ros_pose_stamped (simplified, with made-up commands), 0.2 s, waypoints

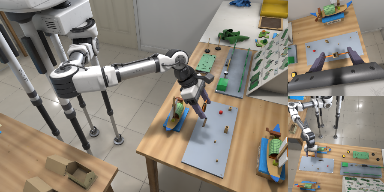R 831 -100 186, 53 -2 -84, -4 -100 0, 71. Base. Camera 874 -643 744, -35 64 -68, 91 41 -8
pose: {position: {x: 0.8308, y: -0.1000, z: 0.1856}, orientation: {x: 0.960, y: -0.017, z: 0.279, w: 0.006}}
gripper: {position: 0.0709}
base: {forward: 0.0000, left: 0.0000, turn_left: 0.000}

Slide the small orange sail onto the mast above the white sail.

pose: {position: {x: 0.7844, y: -0.0927, z: 0.2132}, orientation: {x: 0.961, y: -0.020, z: 0.275, w: 0.004}}
gripper: {position: 0.0610}
